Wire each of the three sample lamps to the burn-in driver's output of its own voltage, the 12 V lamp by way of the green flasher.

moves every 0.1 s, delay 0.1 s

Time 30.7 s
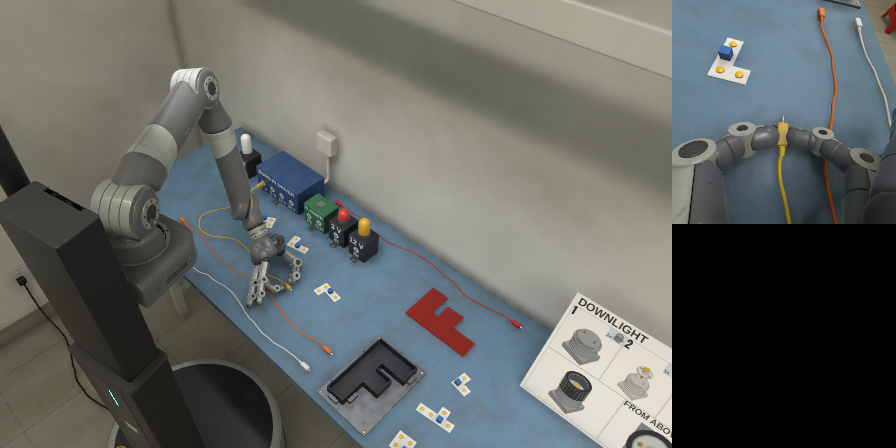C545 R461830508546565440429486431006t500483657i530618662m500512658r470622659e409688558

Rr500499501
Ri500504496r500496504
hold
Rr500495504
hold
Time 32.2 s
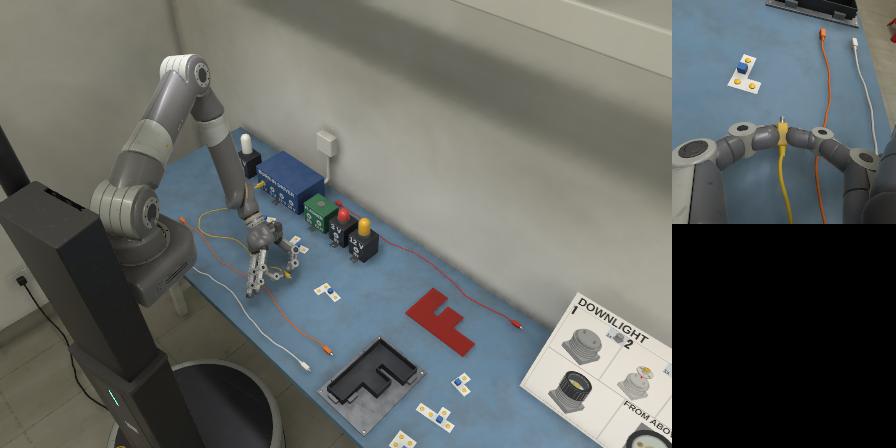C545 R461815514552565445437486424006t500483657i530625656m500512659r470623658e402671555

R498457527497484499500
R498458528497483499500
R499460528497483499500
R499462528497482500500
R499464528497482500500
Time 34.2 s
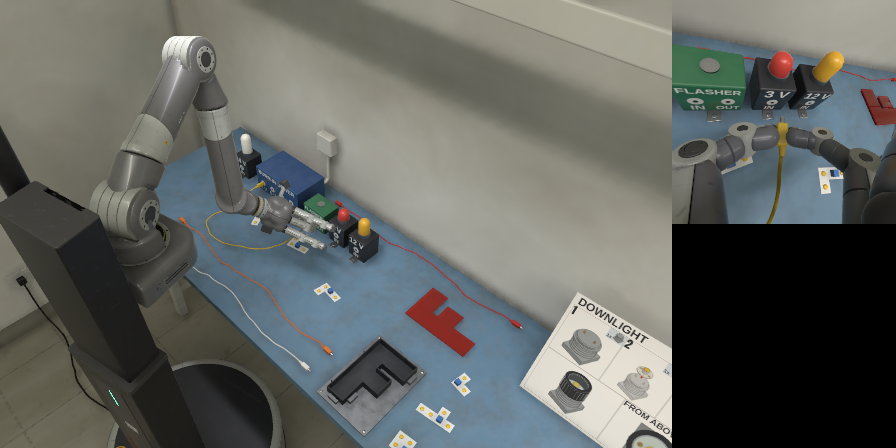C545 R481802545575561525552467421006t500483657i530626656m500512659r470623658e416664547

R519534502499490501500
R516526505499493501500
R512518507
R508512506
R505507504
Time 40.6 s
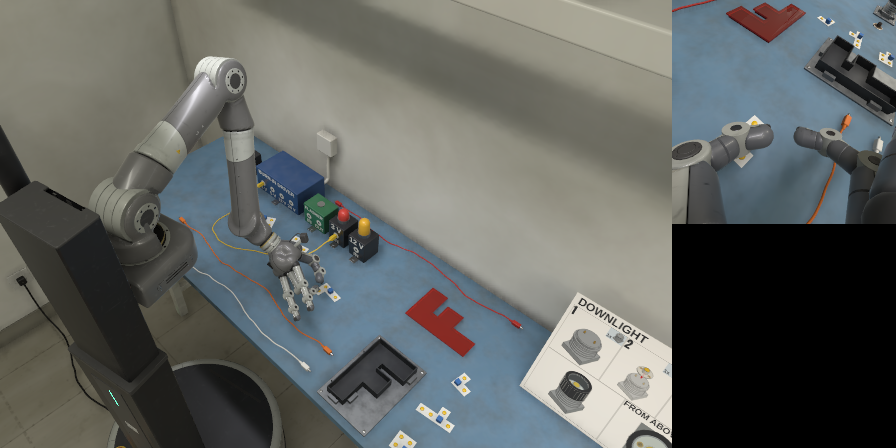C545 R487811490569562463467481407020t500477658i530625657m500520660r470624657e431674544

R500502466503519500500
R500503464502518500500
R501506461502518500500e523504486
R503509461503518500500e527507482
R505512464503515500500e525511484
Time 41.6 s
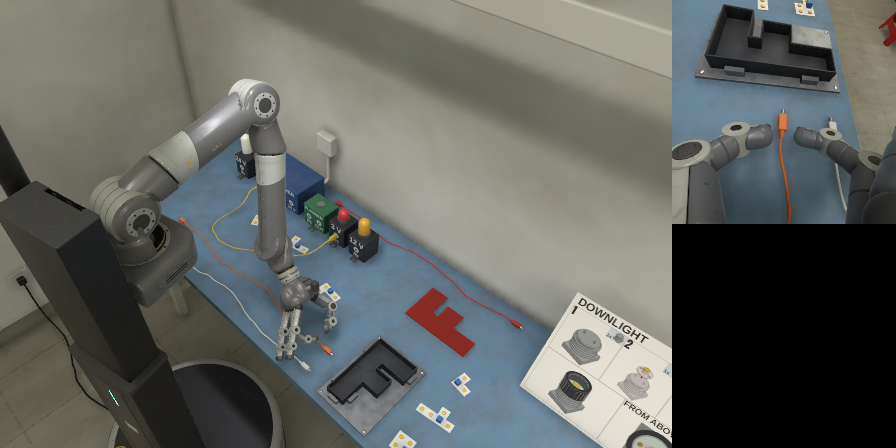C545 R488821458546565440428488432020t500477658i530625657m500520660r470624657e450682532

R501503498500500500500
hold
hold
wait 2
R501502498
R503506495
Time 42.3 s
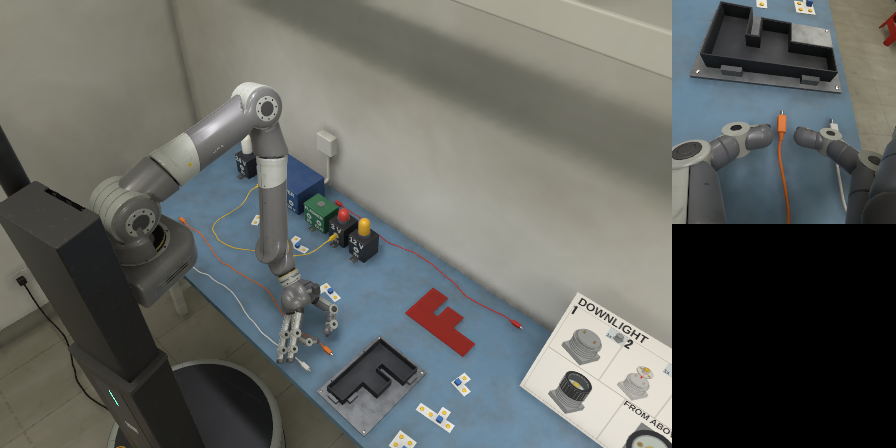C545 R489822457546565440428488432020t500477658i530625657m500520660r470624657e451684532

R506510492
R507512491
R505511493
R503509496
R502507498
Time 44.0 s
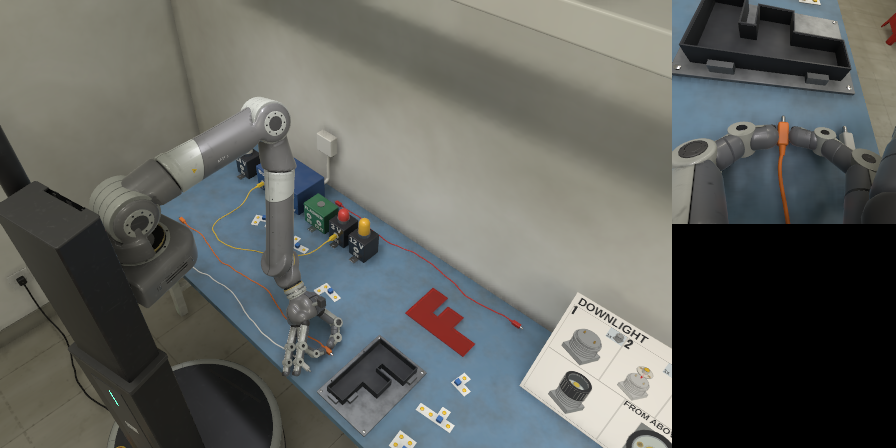C545 R492830452546565440428488432009t500482658i530625657m500514660r470625656e456693529

Rt500508495i500494505m500485490r500493506
Rt500513493i500491508m500480487r500493506
R500501500500500500500i500492507m500482489r500493506
Rt500513493i500492506m500481489r500493506
Rt500513493i500492506r500492506
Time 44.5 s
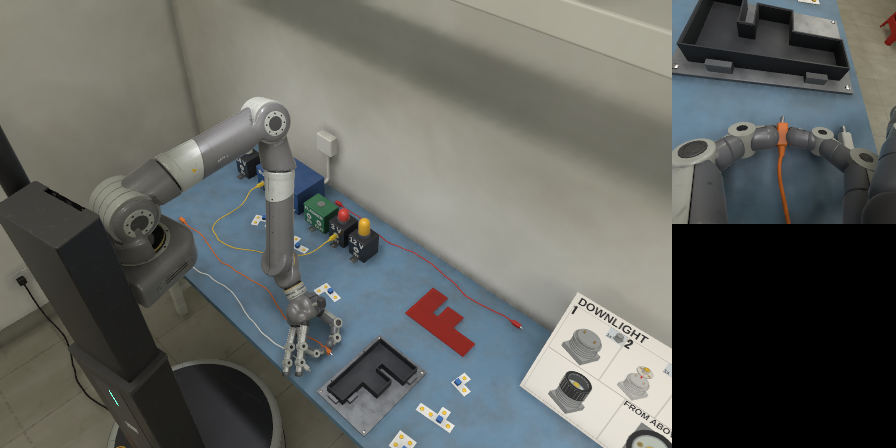C545 R492830452546565439428487432006t500483657i530617663m500512659r470623658e456693529

Ri500494504
hold
hold
Ri500505496r500507494
Ri500505497r500508492
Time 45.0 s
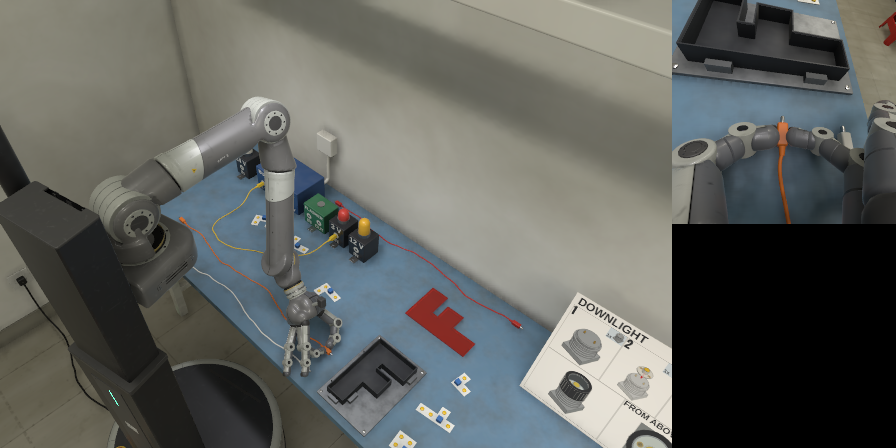C545 R492830452545565439428486432006t500483657i530604673m500512659r470622659e456693529

Rm500480488r500509492
Ri500505497r500503496
Ri500505496r500499501
Ri500505496r500498502
Ri500507495
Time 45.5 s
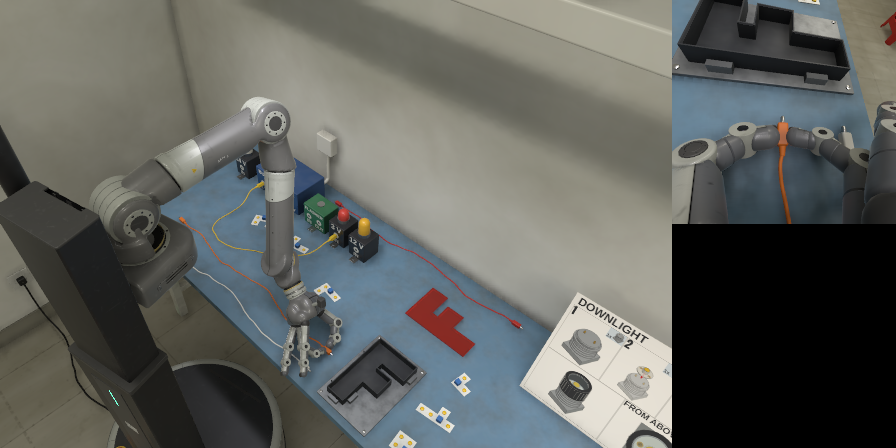C545 R492830452546565440428487432006t500483657i530610669m500512659r470628654e456693529

hold
hold
R500496502
R499489503
R497480506500498500500
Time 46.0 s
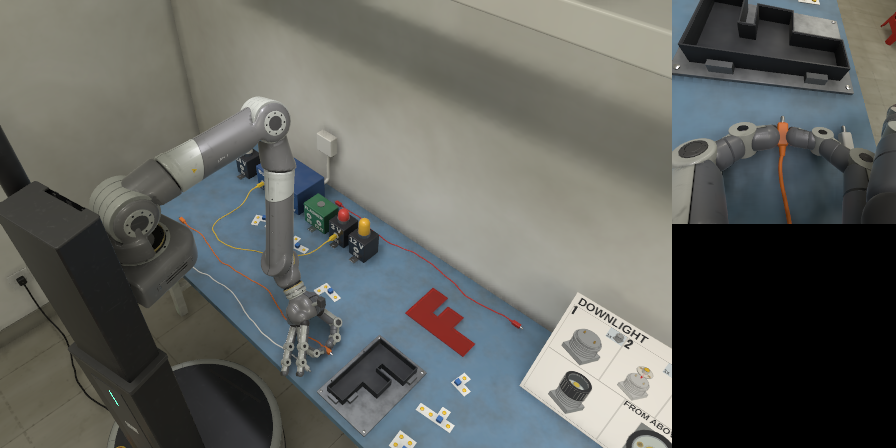C545 R492829453546565440428488432006t500483657i530616664m500512659r470627654e455690529

R494474511499496500500
R490471521499493500500e481471509
R486471532498490500500e474471514
R483478539498488500500
R481488544497486500500
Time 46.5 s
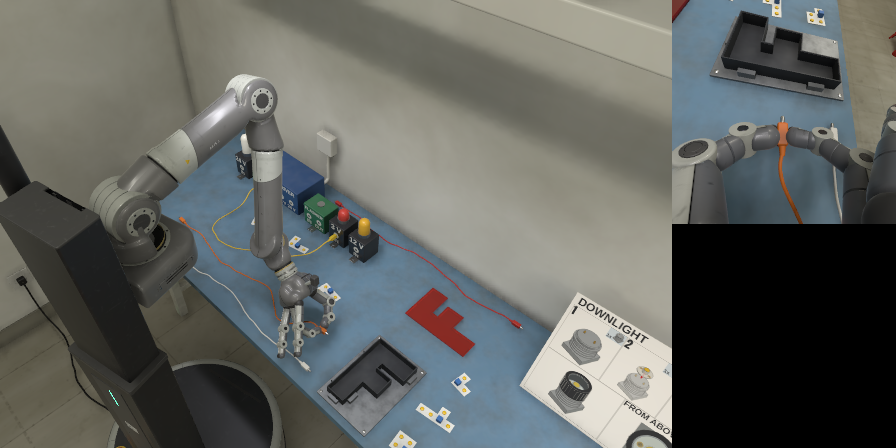C545 R487814465554564445438486423006t500483657i530616664m500512659r470627654e444675536

R480496546497485500500
R479499546497484499500
R479501545497484499500
R480502545497483500500e467503518
R480502545498483500500e470502514
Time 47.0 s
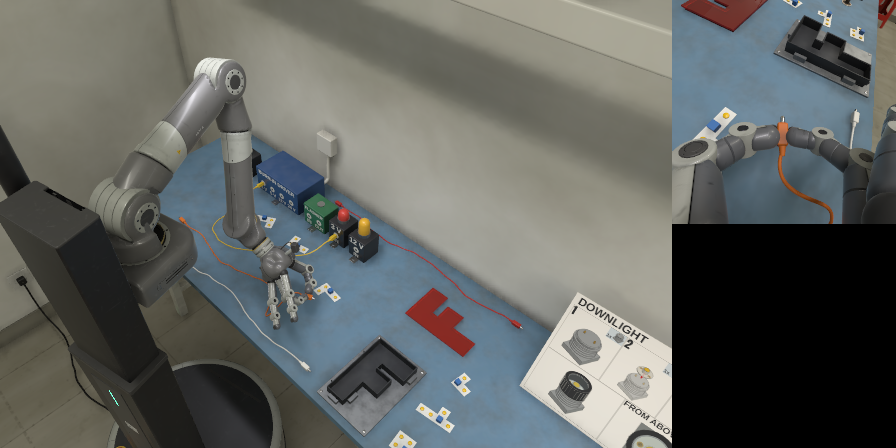C545 R478812488567562458460482410006t500483657i530616664m500512659r470627654e427675547

R481501543498483500500
R481501543497483500500
R482501542497483500500
R482502542498483500500
R482501542498482500500e476501506
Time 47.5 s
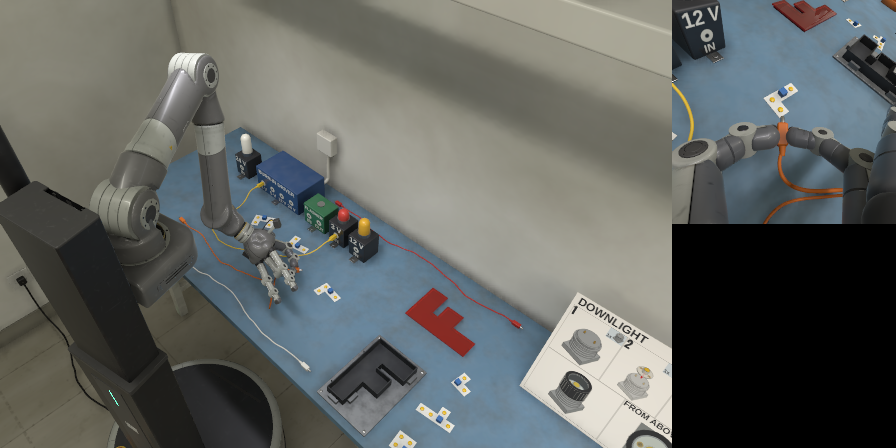C545 R467813515577561481495476403006t500483657i530616664m500512659r470627654e407676555

R482501542498482500500e479500504
R482501542498483500500e480500503
R482501543498483500500e479498503
R481501545498483500500e482498502
R481501545498483500500e485498501
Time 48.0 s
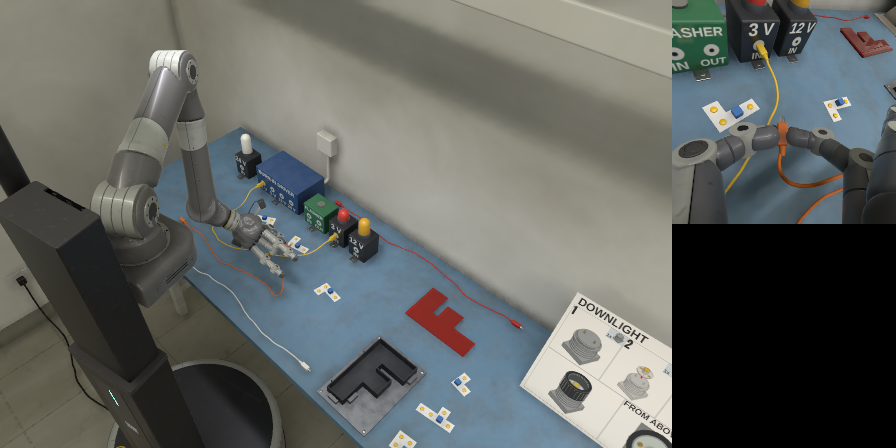C545 R458813538580560503524472407006t500483657i530616664m500512659r470627654e397675557

R482501545498484500500e487498500
R483502546498484500500e490498500
R485503546498485500500e493499500
R491506548498486500500e498502501
R497509547499487500500e504506502
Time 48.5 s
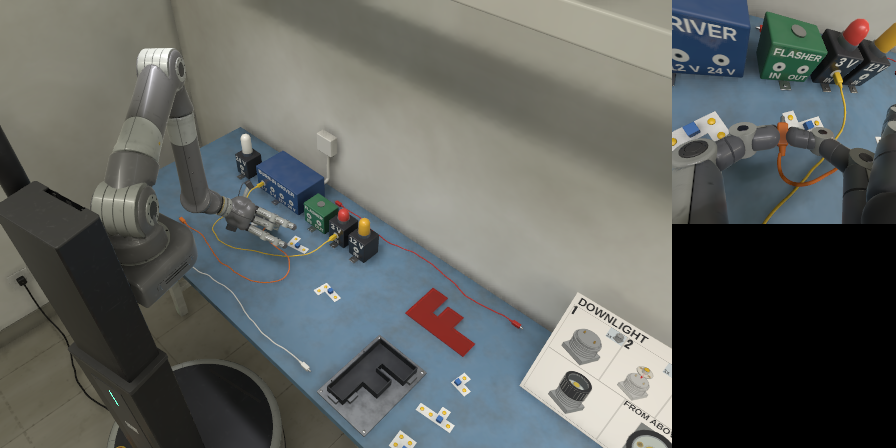C545 R449814564576561524551468420006t500483657i530616664m500512659r470627654e391674558

R505511539499490501500
R510511530499493501500
R511509521500496500500
R509507514
R506505508500499501500
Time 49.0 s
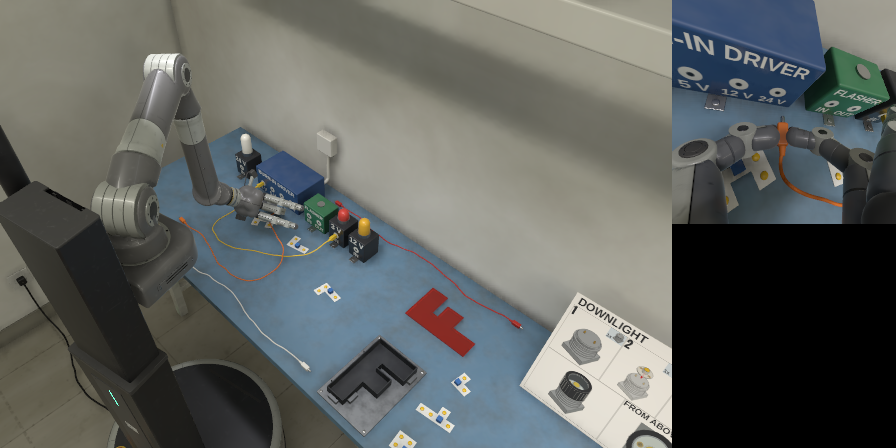C545 R452820584571561534563466430006t500483657i530616664m500512659r470627654e394679559

R505503505
hold
R501501500
R500500500
hold
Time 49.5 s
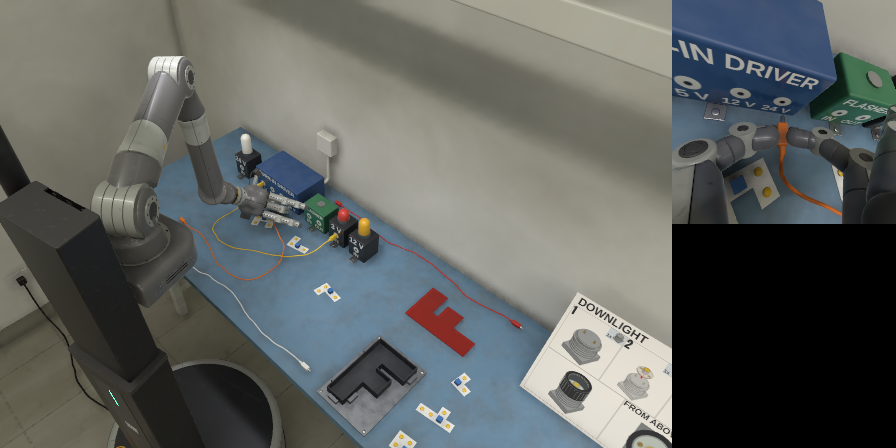C545 R454822587570562535564466431006t500483657i530616664m500512659r470627654e396681559

hold
hold
R502500502
R503500504
R504500504
R504500504
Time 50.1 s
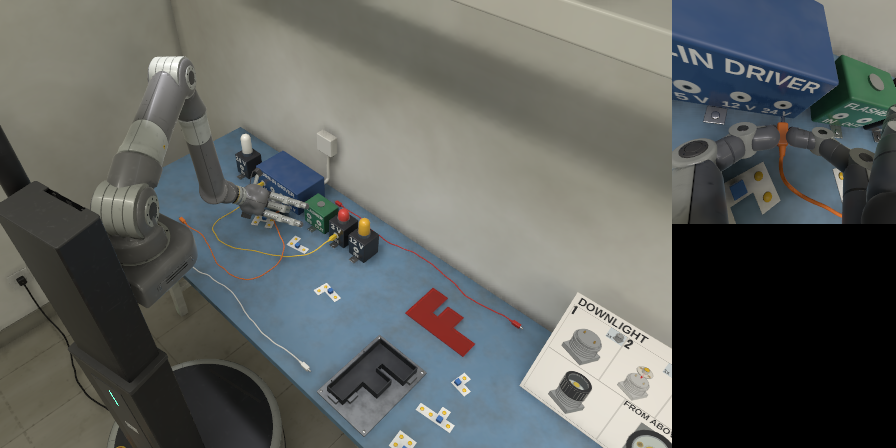C545 R455822588570562535564466431006t500483657i530616664m500512659r470627654e396681559

R504500504
R504499503
R503499503
R502500503
R503500503
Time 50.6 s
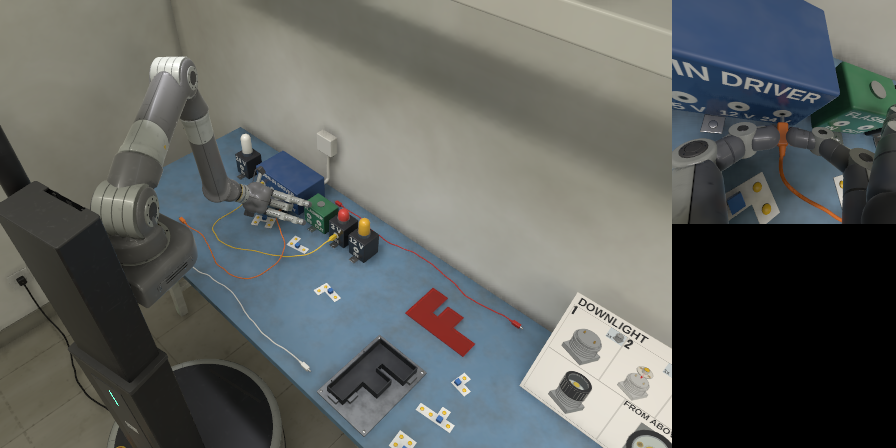C545 R457822590570562535564466431006t500483657i530616664m500512659r470627654e397681559

R503500503
R503500503
R505500504501500499500
R506500506
R507501507
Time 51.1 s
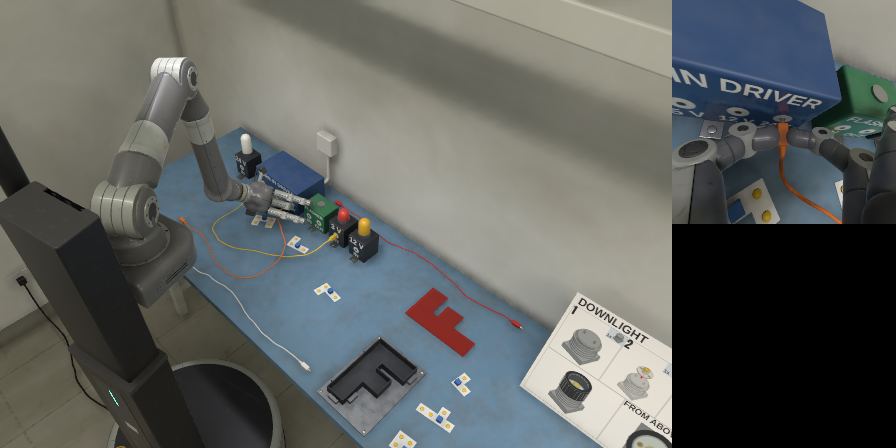C545 R458822591571561535564466431006t500483657i530616664m500513659r470627654e398681559

R507501507500500500500
R508501508
hold
hold
R503500503
R501500501
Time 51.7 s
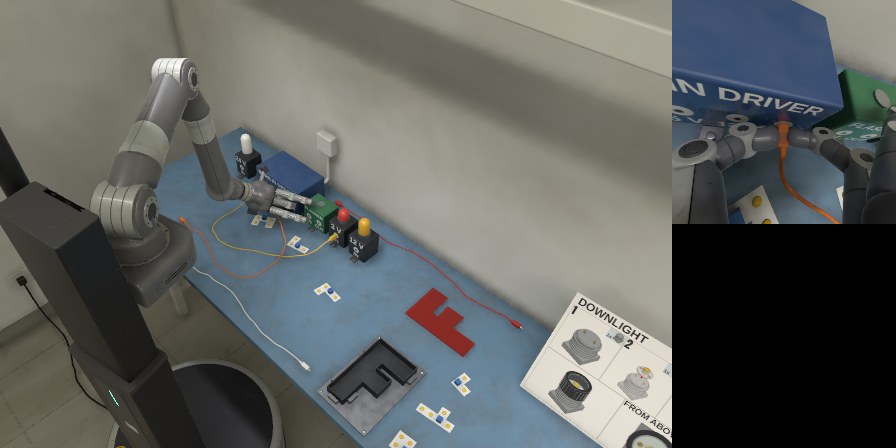C545 R459822592571561535564466431006t500484656i530616664m500513658r470627654e398682559

R500500500
R500499499
R500499499
R500500499
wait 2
R500500500t500506497i500502498m500489495
R501500500t500500499i500499500m500499500
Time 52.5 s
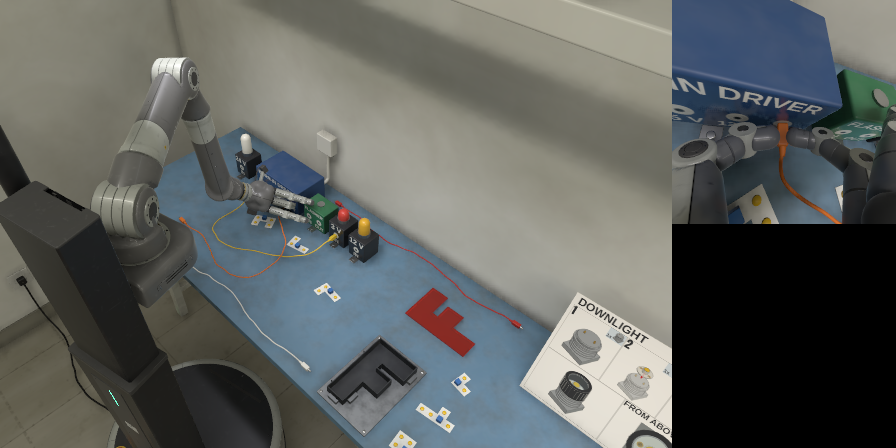C545 R459821592571561535564466431006t500483657i530616664m500512659r470627654e398681559

Rt500498500i500500501m500501500
Rt500497500i500502499m500503500
Rt500497500m500504500
Rt500495500i500504497m500506500r500499501
Ri500506495m500505500r500498502
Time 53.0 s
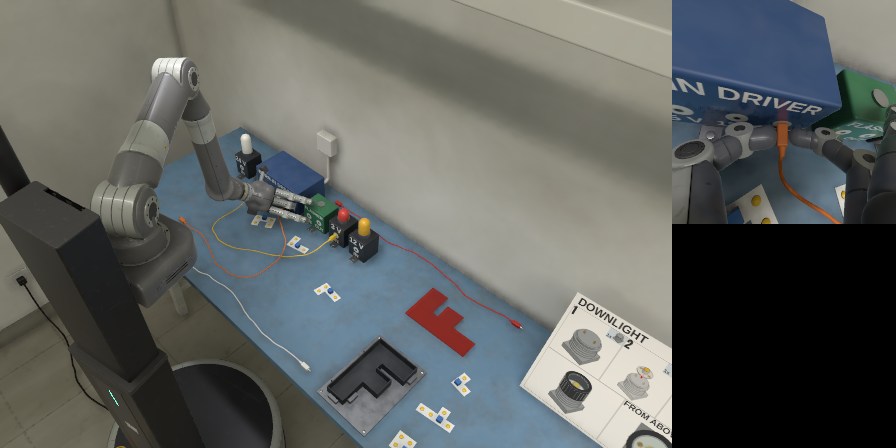C545 R459821592571561535564466431015t500479657i530616664m500517659r470627654e398681559

Rt500498501i500507494
R499499500i500505495m500502501
R496494499r500499501
R493487498i500505496
R489480492500499500500i500503497
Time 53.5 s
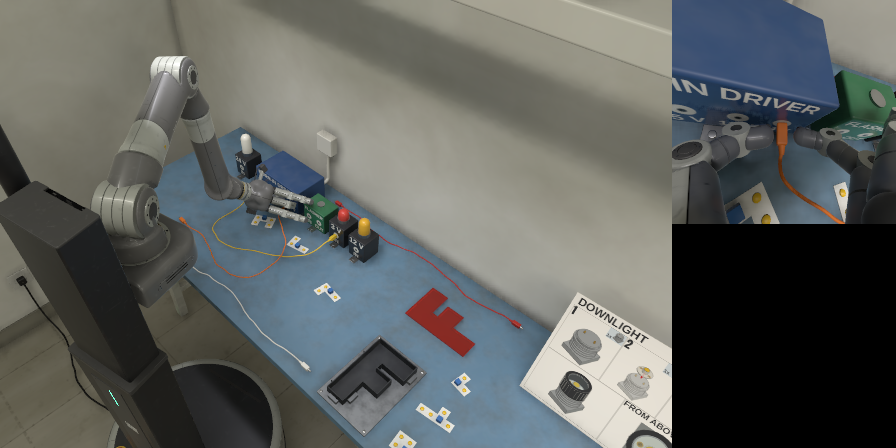C545 R457819592571561535564466431020t500477658i530619662m500521660r470625656e397678558

R484477486500497501500
R475480483500492502500i500505496
R466487482500486502500i500503497
R463494485500482502500
R464498489500481503500i500505496
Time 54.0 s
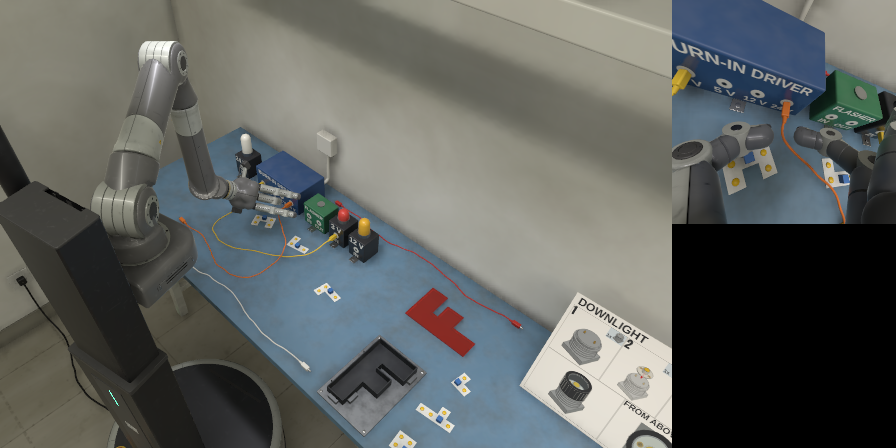C545 R442810584560563548577468445020t500477658i530618663m500521660r470625656e394667554

R467500491500482503500i500503497
R469501492501482503500
R469501493501481503500i500505496
R470502494500481504500i500509492
R472502494500481504500
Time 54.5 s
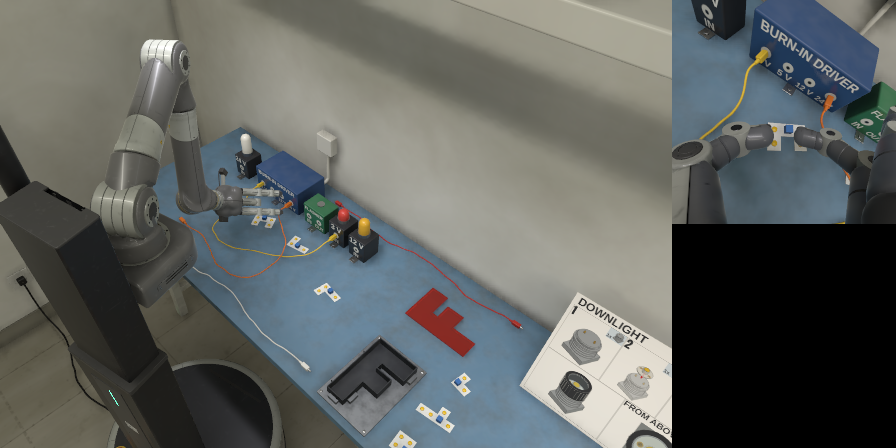C545 R423810580537566566593473475020t500477658i530621661m500521660r470625656e397667554

R473502494501482503500i500505496
R472502494501482503500
R472502494500481504500i500500499
R473502494500481504500
R473502495500481504500
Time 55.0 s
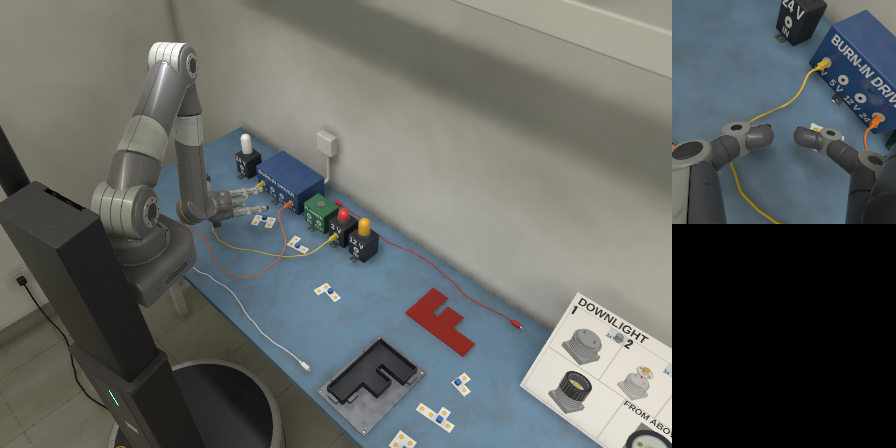C545 R408810578511567573597478505020t500477658i530624657m500521660r470625656e400669554

R472501495500481503500e501504501
R471502495500481503500e498505502
R469503495500481504500i500500501e495506503
R468504495500482504500e493507504
R467506497500482503500i500500501e490508505
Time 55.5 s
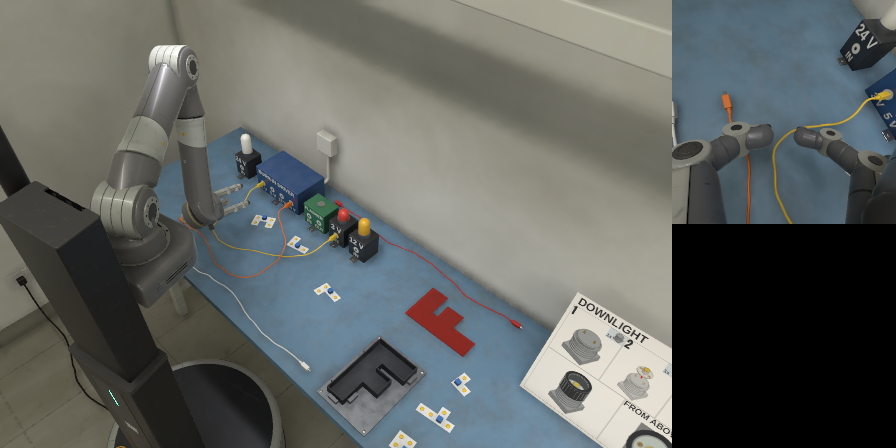C545 R389812575478566572589484542020t500477658i530625656m500521660r470625656e399672556

R465509499500482503500e487510506
R468513501500484503500e486514507
R473515503500488502500i500501499e489515506
R480515505500493501500i500502498e492514505
R487513506500497501500e494513504
